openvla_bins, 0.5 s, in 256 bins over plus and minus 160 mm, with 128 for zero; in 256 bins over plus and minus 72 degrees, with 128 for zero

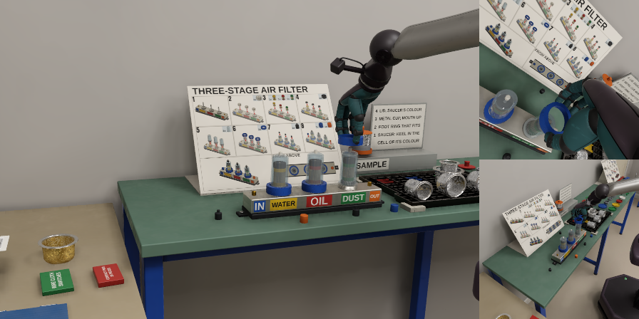R 261 -57 1262, -1 97 23, -28 -23 93, 51, tips 15 16 124, 22 81 125, 4 82 125, -13 75 121, -28 77 109. Base. Camera 409, 2 -97 -23

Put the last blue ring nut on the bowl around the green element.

128 148 131 128 128 128 95 128 128 128 128 128 128 128 128 128 128 128 128 128 128 128 128 128 128
